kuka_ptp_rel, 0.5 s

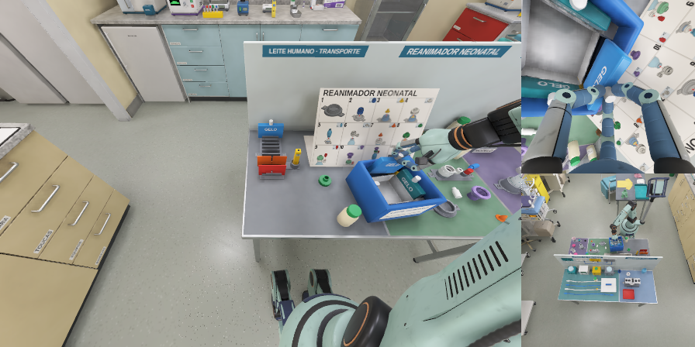R joints 46 10 106 41 52 -72, 402 -272 156, 41 15 -90, 91 1 41, 12, tips 0 -13 145, 13 7 145, -13 7 145. Torso joints 174. Base. Head -3 55. Camera 51 207 593, 57 -3 -82, -5 -100 0

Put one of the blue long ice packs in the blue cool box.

PTP_REL {A1 -3.48, A2 -2.67, A3 7.20, A4 1.34, A5 -11.10, A6 -3.08}
GRIP(0.1)
